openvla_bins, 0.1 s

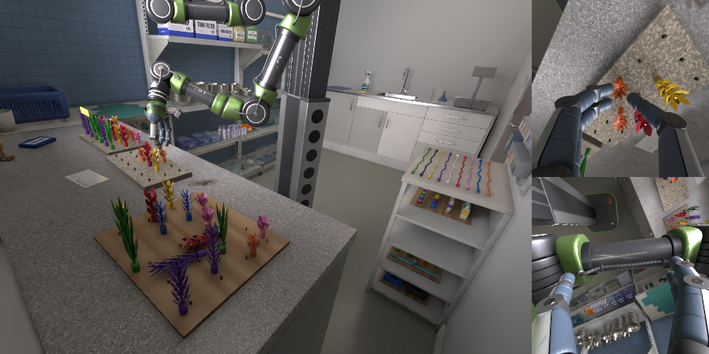R -229 -778 1014, -6 89 45, -91 14 -39, 126, tips 0 -75 146, 12 74 147, -12 74 147. L -381 -123 903, -8 88 47, -8 47 -88, 18, tips 0 18 146, 12 -17 147, -12 -18 147. Base. Camera 1324, 6 -89 -45

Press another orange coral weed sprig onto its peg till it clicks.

128 128 128 128 128 128 255 128 128 128 128 128 128 128 128 128 128 128 128 127 128 127 16 128 127 129 128 129 129 128 129 128 128 128 128
